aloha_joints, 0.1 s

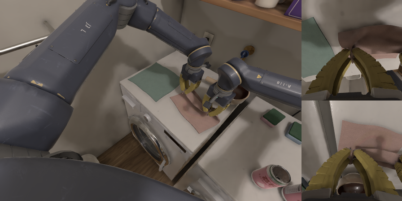R joints 76 30 -88 107 -137 107 -103, 535 -106 75, 0 0 -100, 56 83 0, 5. L joints 101 9 -127 84 -91 67 13, 626 27 77, 0 0 -100, -57 -82 0, 2. Head 21 52. Camera 90 27 628, 58 22 -79, 36 -93 0
[1.768, 0.160, -2.213, 1.465, -1.593, 1.174, 0.231, 0.02, 1.330, 0.530, -1.543, 1.875, -2.393, 1.874, -1.796, 0.05, 0.368, 0.907]

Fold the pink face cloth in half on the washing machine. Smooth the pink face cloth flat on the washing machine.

[1.768, 0.160, -2.213, 1.465, -1.592, 1.176, 0.228, 0.02, 1.330, 0.529, -1.543, 1.875, -2.391, 1.875, -1.797, 0.06, 0.368, 0.907]
